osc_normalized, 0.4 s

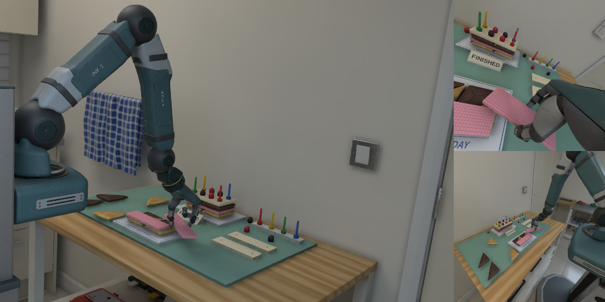R 491 -51 79, -2 20 -98, 90 -42 -10, 27, tips 15 17 124, 15 74 126, 6 44 68. Base. Camera -469 -996 572, 76 63 -19, 65 -75 10

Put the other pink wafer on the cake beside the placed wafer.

[0.166, 0.560, 0.031, -0.063, 0.139, 0.456, 0.75, 0.000, 0.000, 0.000, 0.000, 0.000, 0.000, 0.000, 0.000, 0.000, 0.000, 0.000, 0.000]
